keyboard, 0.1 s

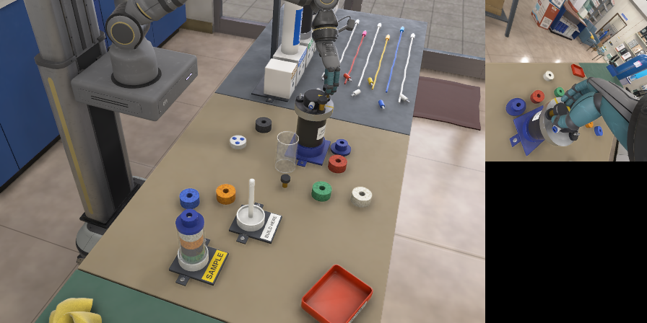R 232 628 1015, 1 100 1, 8 1 -100, 31, tips 13 17 105, 18 61 105, 3 62 105. Base. Camera 830, 1 66 75, 100 -1 0

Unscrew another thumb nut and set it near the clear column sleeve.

> x1
